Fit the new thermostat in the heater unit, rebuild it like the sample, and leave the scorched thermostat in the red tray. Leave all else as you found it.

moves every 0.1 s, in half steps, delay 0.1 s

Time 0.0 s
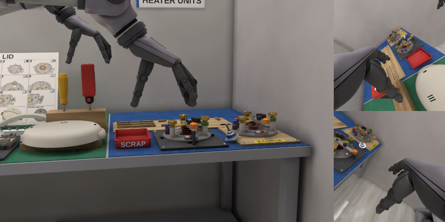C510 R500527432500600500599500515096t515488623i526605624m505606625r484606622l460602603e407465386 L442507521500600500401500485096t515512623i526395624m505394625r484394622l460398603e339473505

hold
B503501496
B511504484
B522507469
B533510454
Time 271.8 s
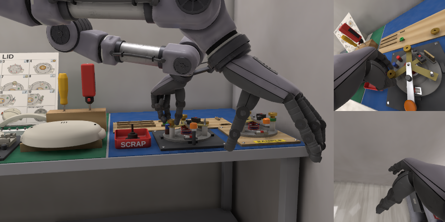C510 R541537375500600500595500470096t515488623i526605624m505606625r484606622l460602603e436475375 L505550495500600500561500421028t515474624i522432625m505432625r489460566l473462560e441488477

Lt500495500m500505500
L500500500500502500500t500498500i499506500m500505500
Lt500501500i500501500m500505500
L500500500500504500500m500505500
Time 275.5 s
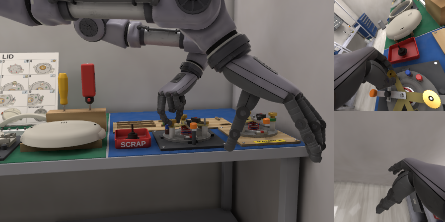C510 R541537374500600500595500470096t515488623i526605624m505606625r484606622l460602603e436475375 L505550494500600500583500556019t515472624i522437625m505439625r488457556l472460551e452480502

L500500500502488501500
L500500500500478500500i500499500m500499500
L499502502498450499500t500501500i500499500m500499500
L499502502500416500500t500502500i500498500m500498500
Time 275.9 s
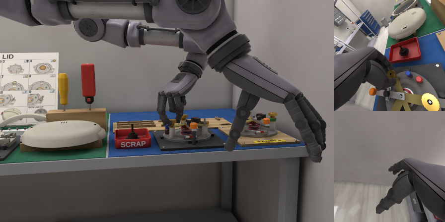C510 R541537374500600500595500470096t515488623i526605624m505606625r484606622l460602603e436475375 L505550494500600500575500566022t515474624i522435626m505437625r488457556l472460551e449479507

L499500502500400500500t501504500i500496500m500496500
L500498500498398499500t500502500i500497500
L500498500497396498500
L500500500497394498500t500498500i500498500m500498500r500502504l500502504
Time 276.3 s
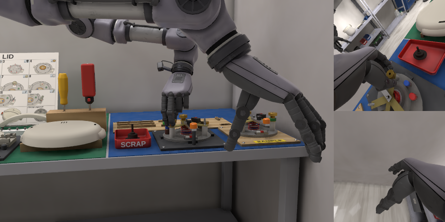C510 R541537375500600500595500470096t515488623i526605624m505606625r484606622l460602603e436475374 L505550495499600501511499599029t515477624i522432626m505434625r488457556l472460551e434474524

L501500498498396499500i500499500r500503506l500501504
L500498497500396497500r500502507l500501505
L500498497500398497500i500501500r500500506l500501504
L500498497498400496500r500500504l500501504
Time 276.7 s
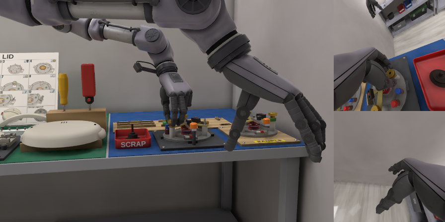C510 R541537375500600500595500470096t515488623i526605624m505606625r484606622l460602603e436475374 L505550495498600501438498578028t515475624i522431626m505432625r489460563l473461556e417472528

L501498498500400497500
L500500497500396497500
L500500497502394497500
L500500497502396497500
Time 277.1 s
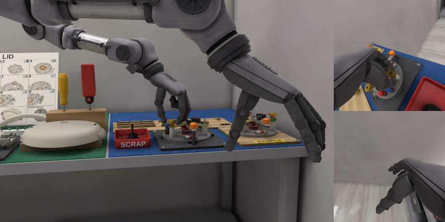C510 R541537375500600500595500470096t515488623i526605624m505606625r484606622l460602603e436475375 L505550495499600499401499514028t515475624i522432626m505432625r489460566l473462559e404481512

L501500498501396498500
L503498500501396498500
L503498500503396500500
L502500497503394500500
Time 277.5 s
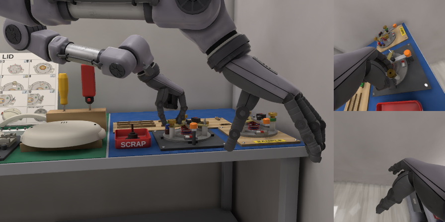C510 R540537375500600500595500470096t515488623i526605624m505606625r484606622l460602603e436475375 L505550495500600499419499441028t515475624i522432626m505432625r489460566l473462559e407488492

L502500497503394500500
L501498498502396501500
L500498500502396501500
L501498498502396501500
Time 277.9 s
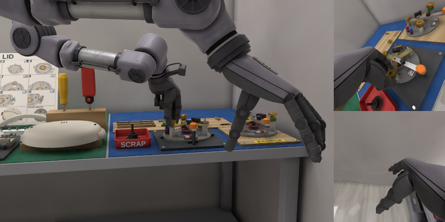C510 R540537375500600500595500470096t515488623i526605624m505606625r484606622l460602603e436475375 L505550495501600499484499401028t515475624i522432626m505432625r489460566l473462559e423491479

L501498498500396503500
L503498500500398503500
L502498501502428501500
L500498500502466501500
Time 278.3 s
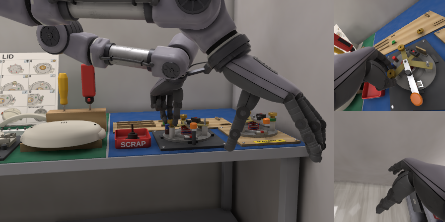C510 R541537375500600500595500470096t515488623i526605624m505606625r484606622l460602603e436475375 L506550495501600500555500417028t515475624i522432626m505432625r489460566l473462559e440489477

hold
hold
hold
hold
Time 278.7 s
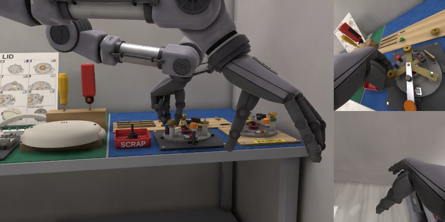C510 R541537375500600500595500470096t515488623i526605624m505606625r484606622l460602603e436475375 L505550495500600501561500421028t515475624i522432626m505432625r489460566l473462559e441488477

Lt500498500i500504500m500503500
Lt500495500i499507500m500505500
L500500500500502500500i499507499m500505500
Lt500501500m500505500
L500500500500502500500t500501500i500502499m500505500
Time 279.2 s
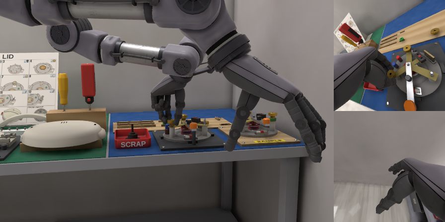C510 R541537375500600500595500470096t515488623i526605624m505606625r484606622l460602603e436475375 L505550495500600501561500421021t515473625i522436626m505437625r489460566l473462559e441489477

L501500498500504500500m500505500
L501500498500510500500t500495499i500503499m500501499
L501500498500522500500t501490498i500505499m500502498r500500499l500500499
L501500498498554499500t501487497i499507498m500505497r500500497l500500497
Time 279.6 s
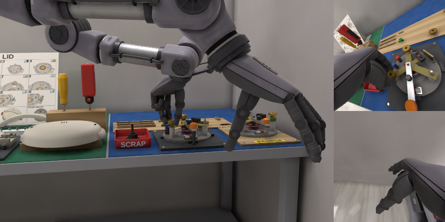C510 R540537375500600500595500470096t515488623i526605624m505606625r484606622l460602603e436475375 L505550495500600501556500417020t515473624i522437625m505439626r489460566l473462559e439489477

L500500500498586499500t500491498m500505498
L497500500500600500500r500500497l500500498
L498500499500604500500t500491498r500500497l500500498
L498500499501606498500t500489497i499508498m500505498l500500498
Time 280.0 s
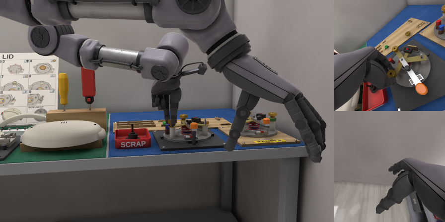C510 R541537375500600500595500470096t515488623i526605624m505606625r484606622l460602603e436475374 L506550495500600500496499400019t515472624i522437626m505439625r489460562l473462556e421491480

L498500499501604498500t500488497m500506498r500500497l500500498
L498500499500606500500l500499498
L498500499498606499500i499509497r500499497l500499498
L498500499498604499500l500499498
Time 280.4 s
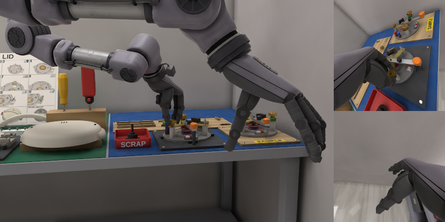C510 R541537375500600500595500470096t515488623i526605624m505606625r484606622l460602603e436475374 L506550495499600501426500433018t515471624i522436626m505439626r489460559l473461553e406488493

L497500500498602499500
L497500500497602500500r500499499l500499498
L497500500499604502500
L497500500499604502500
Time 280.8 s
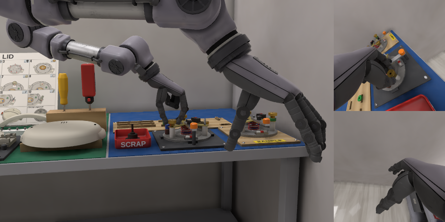C510 R541537375500600500595500470096t515488623i526605624m505606625r484606622l460602603e436475375 L506550495500600501400500503018t515471624i522436626m505439626r488459557l472460551e405481513

L497500500497600500500m500507497r500499499
L497502500497598500500
L497502500499600502500
L496500502499600504500
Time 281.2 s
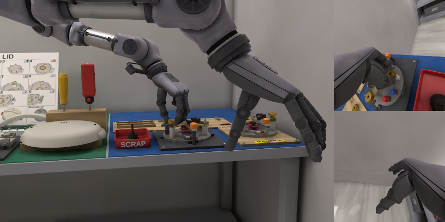C510 R541537375500600500595500470096t515488623i526605624m505606625r484606622l460602603e436475375 L506550495501600501429500571018t515471624i522437625m505439625r488457556l472460551e417472528

L496500502499604504500
L496500502498606503500
L497500500498606503500
L497500500500606503500
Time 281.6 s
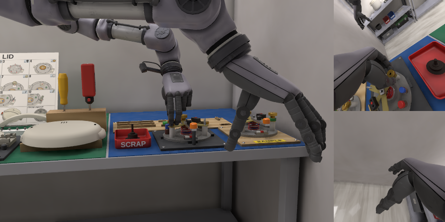C510 R541537375500600500595500470096t515488623i526605624m505606625r484606622l460602603e436475375 L506550495501600500498500600018t514471624i522437625m505439625r488457555l472460551e435474523

L499500502500606503500
L499500502500602503500
L499500502502600501500
L500500500503568502500
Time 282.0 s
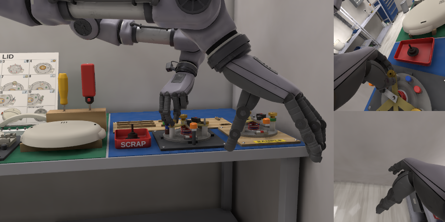C510 R541537374500600500595500470096t515488623i526605624m505606625r484606622l460602603e436475375 L505550495501600499569500572018t514472624i522437625m505439625r488457555l472460551e450479505

L500498500503528502500
Lt502489497i499507498m500504498
Lt501492498i499506499m500503499
hold
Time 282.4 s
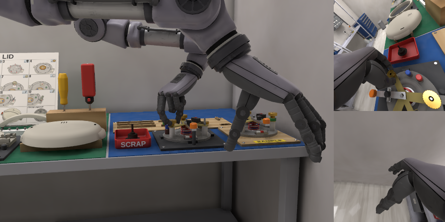C510 R541537375500600500595500470096t515488623i526605624m505606625r484606622l460602603e436475375 L505550494500600500583500556019t515472624i522437625m505439625r488457555l472460551e452480501

Lt500497499i500502499m500501499
L499500502500498500500t499500500i500500499m500501500
L500500500500490500500t500501500i500499500m500499500
L500500500500478500500i500499500
L499502502500448500500t500501500i500499500m500499500
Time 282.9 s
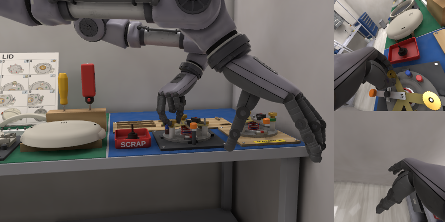C510 R541537375500600500595500470096t515488623i526605624m505606625r484606622l460602603e436475375 L505550494500600500580500560022t514474625i522436626m505438626r488457555l472460551e451480503

L500502503500416500500t500502500i500498500m500498500
L499500502498400499500t500504500i500497500m500496500
L500498500498396499500t500502500
L500498500498396499500t501500500i500498500r500500501
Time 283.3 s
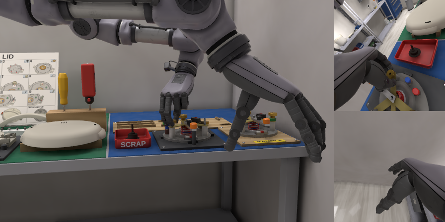C510 R541537375500600500595500470096t515488623i526605624m505606625r484606622l460602603e436475374 L505550495499600501531499595028t514477625i522433625m505435626r488457555l472460551e439475519

L500500500498394499500t501498500m500497500r500502505l500501504
L498500499498394496500r500503506
L498500499498396496500r500502506l500501504
L500498497500398497500r500500505l500501505
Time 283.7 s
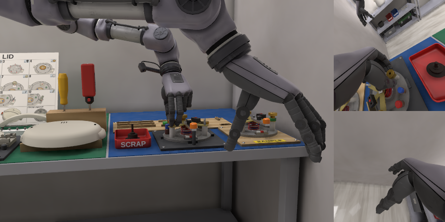C510 R541537375500600500595500470096t515488623i526605624m505606625r484606622l460602603e436475374 L505550495499600501454499589028t515475625i522432625m505432626r489460561l473461554e421471529

L501498498500398497500r500500504
L500498497500400497500l500501503
L500500497500400497500
L501500498501400496500r500500501
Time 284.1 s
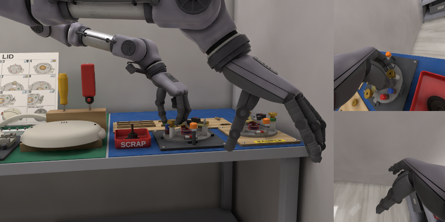C510 R540537375500600500595500470096t515488623i526605624m505606625r484606622l460602603e436475374 L505550495498600500406499534028t515475625i522432625m505432626r489460565l473462559e406478517

L501500498502396497500
L501500498503394500500
L502500497501394498500
L501500498501396498500
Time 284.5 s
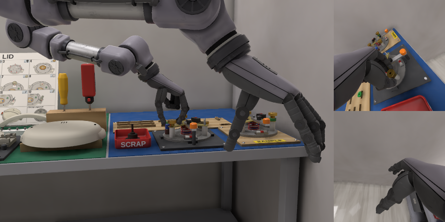C510 R540537375500600500595500470096t515488623i526605624m505606625r484606622l460602603e436475375 L505550495499600499409499459028t515475625i522432625m505432626r489460566l473462559e404487496

L500500500503396500500
L503498500502394501500
L501498498502396501500
L501498498502394501500
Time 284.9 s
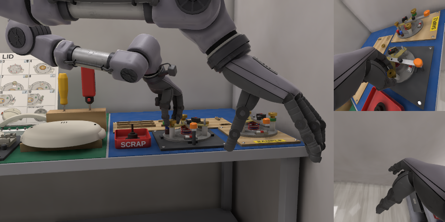C510 R540537374500600500595500470096t515488623i526605624m505606625r484606622l460602603e436475375 L505550495501600499463499407028t515475625i522432625m505432626r489460566l473462559e417491482

L501500498502394501500
L503498500502396501500
L500498500500396503500
L500498500500422503500
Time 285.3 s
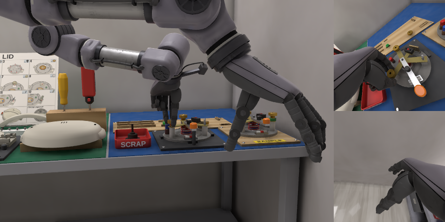C510 R541537375500600500595500470096t515488623i526605624m505606625r484606622l460602603e436475375 L505550495501600499540499408028t515475625i522432625m505432626r489460566l473462559e437489477

L500498500500464503500
hold
L500500500
Lt500499500i500501500m500501500
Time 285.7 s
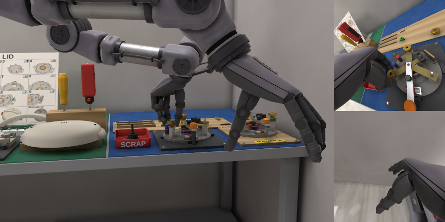C510 R540537375500600500595500470096t515488623i526605624m505606625r484606622l460602603e436475375 L505550495500600500562500421028t515475625i522432625m505432626r489460566l473462559e441488477

Lt500495500i500504500m500504500
Lt500494500i499505500m500506500
L500500500500502500500t500495500i499506500m500506500
Lt500500499i500501500m500506500
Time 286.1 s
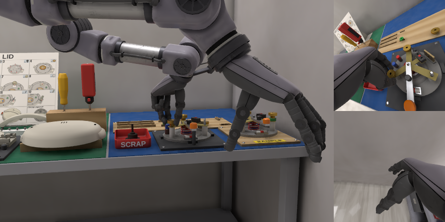C510 R541537375500600500595500470096t515488623i526605624m505606625r484606622l460602603e436475375 L505550495500600500561500421021t515472625i522435626m505436626r489460566l473462559e441488477

L500500500500502500500t500497499i500503499m500501499
L500500500500502500500t501491498i500505498m500502498r500500499
L501500498500508500500t501486497i499507498m500504498r500500497l500500498
L500500500500516500500t501489497i500506498
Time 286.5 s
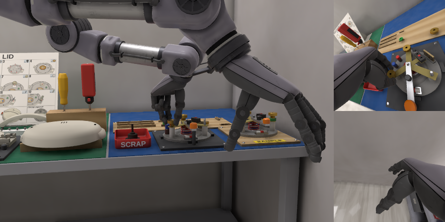C510 R541537375500600500595500470096t515488623i526605624m505606625r484606622l460602603e436475375 L505550495500600500560500420020t515472624i522436625m505438625r489460566l473462559e440489477

L500500500500542500500r500500497l500500497
L500500500500576500500r500500497
L500500500501596498500t501489497r500500497l500500498
L500500500501602498500i499507498m500505498r500500497l500500498
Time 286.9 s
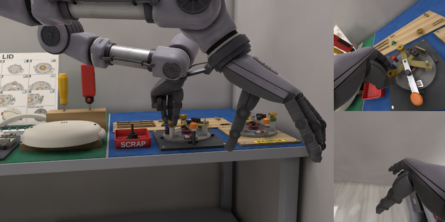C510 R541537375500600500595500470096t515488623i526605624m505606625r484606622l460602603e436475375 L505550495500600500522500403019t515471624i522436625m505438625r489460561l473462556e428491477

L500500500500604500500t501488497i499508498r500499497l500500498
L500500500500604500500t501487496m500506497l500499498
L500498500500604497500r500499498l500499498
L500500500498604499500r500499498l500499498
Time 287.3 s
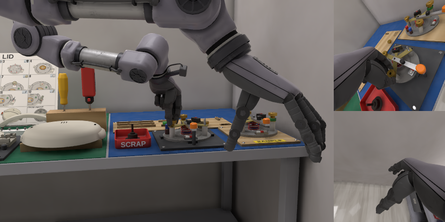C510 R540537375500600500595500470096t515488623i526605624m505606625r484606622l460602603e436475374 L505550495499600500448500415018t515470624i522436625m505438625r488459558l473462553e410490487

L500500500498606499500
L500498500498604499500
L498500499498604499500t500487497r500499499l500499499
L500500500497604500500
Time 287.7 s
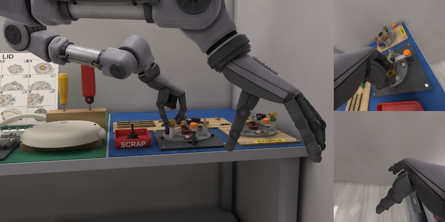C510 R540537375500600500595500470096t515488623i526605624m505606625r484606622l460602603e436475375 L505550495499600501403500476018t516470624i522436626m505438625r488458556l473461552e403484505

L500500500497604500500
L500500500497602500500
L498500499497600500500
L498500499499600502500
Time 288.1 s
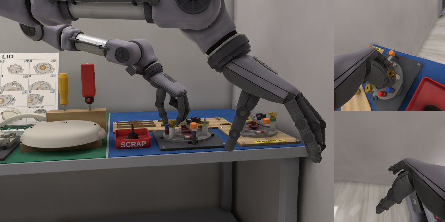C510 R541537375500600500595500470096t515488623i526605624m505606625r484606622l460602603e436475375 L506550495500600501414500551018t515470624i522436625m505438625r488457556l472460551e412474524

L498500499498598503500
L499500502498602503500
L499500502498602503500
L498500499499604504500
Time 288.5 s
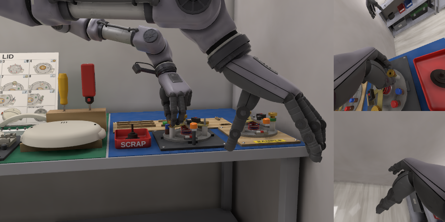C510 R541537375500600500595500470096t515488623i526605624m505606625r484606622l460602603e436475375 L506550495501600501471499596018t514470624i522436625m505438625r488457556l472460551e429472527

L498500499500606503500
L498500499500606503500
L498500499500604503500
L498500499502604504500
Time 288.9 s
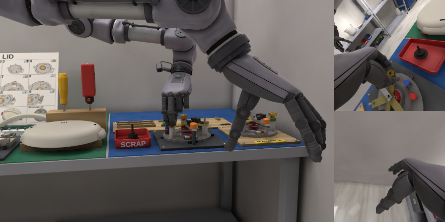C510 R541537375500600500595500470096t515488623i526605624m505606625r484606622l460602603e436475375 L506550495502600500547499588018t514470624i522436625m505438625r488457556l472460551e445478512

L498498499502586504500
L498498499502544504500
hold
L497500500500502503500
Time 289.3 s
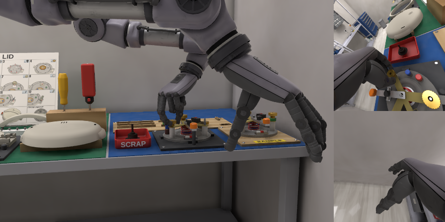C510 R541537375500600500595500470096t515488623i526605624m505606625r484606622l460602603e436475375 L506550494501600500583500556018t514471624i522436625m505438625r488457556l472460551e452480501

hold
hold
L497500500500498500500t501492498i500504499m500503499
L499500502500496500500t500499500i500501500m500501500
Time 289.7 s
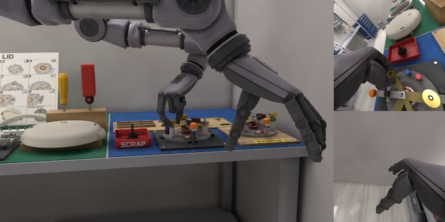C510 R541537375500600500595500470096t515488623i526605624m505606625r484606622l460602603e436475375 L506550494500600500583500556018t514471625i522436625m505438625r488457556l472460551e452480501

L499500502500486500500t500501500i500499500m500499500
L499500502502472501500
L499500502500442500500i500499500m500499500
L500500500500414500500t501500500i500498500m500499500
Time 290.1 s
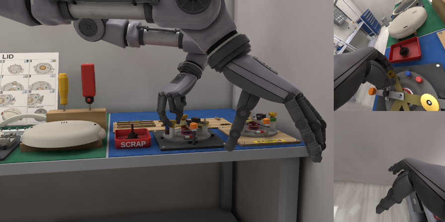C510 R541537374500600500595500470096t515488623i526605624m505606625r484606622l460602603e436475374 L506550494500600500573500569022t514473625i522435625m505437625r488457556l472460551e449479507

L499500502500400500500t501503500i500496500m500496500
L500500500498394499500
L500500500497394498500i500498500
L500498500497394498500t500500499m500499500r500502504l500501504
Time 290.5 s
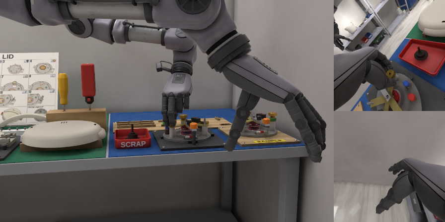C510 R541537375500600500595500470096t515488623i526605624m505606625r484606622l460602603e436475374 L505551495499600501507499600028t515476625i522431626m505433625r488457556l472460551e433474524

L500498500498396499500t500499500m500499500r500501505
L498500499500394497500t500499500r500500506l500501505
L500500497500398497500r500501506l500501505
L501498496498400496500
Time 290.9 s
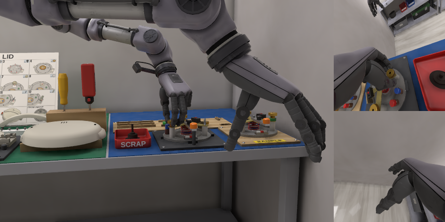C510 R541537375500600500595500470096t515488623i526605624m505606625r484606622l460602603e436475374 L505551495498600501435498576028t515475625i522431626m505432625r488458561l473462556e416473527

L502498497500400497500r500501503
L500498497500400497500l500500501
L501500498502400497500r500500501
L500500500501396498500
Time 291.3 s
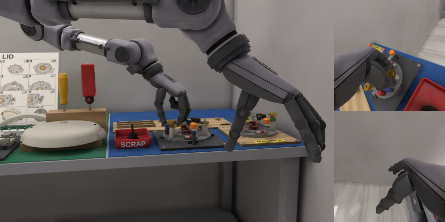C510 R540537375500600500595500470096t515488623i526605624m505606625r484606622l460602603e436475375 L505550495499600499401499513028t515475625i522431626m505432625r489460565l473462559e404481511

L501500498501396498500
L503498500503394500500
L504498498503394500500
L501500498503394500500
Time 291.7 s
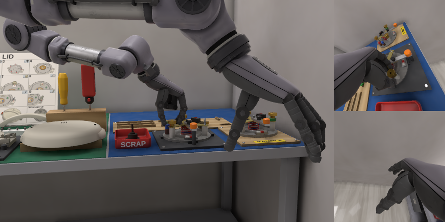C510 R540537375500600500595500470096t515488623i526605624m505606625r484606622l460602603e436475375 L505550495499600499421499439028t515475625i522431626m505432625r489460566l473462559e407489491

L501500498503396500500
L501498498502398501500
L501498498502396501500
L503498500502394501500
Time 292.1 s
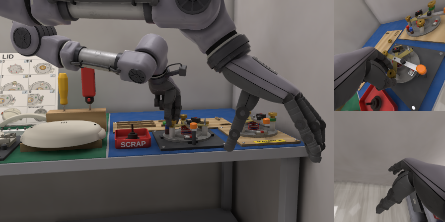C510 R540537375500600500595500470096t515488623i526605624m505606625r484606622l460602603e436475375 L505550495501600499486499401028t515475625i522431626m505432625r489460566l473462559e423491479

L503498500502396501500
L502498501500398503500
L500498500500430503500
L500498500500470503500
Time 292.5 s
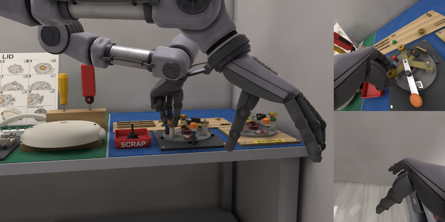C510 R541537375500600500595500470096t515488623i526605624m505606625r484606622l460602603e436475375 L506550495501600500556499417028t515475625i522431626m505432625r489460566l473462559e440489477

L498500499
hold
hold
hold
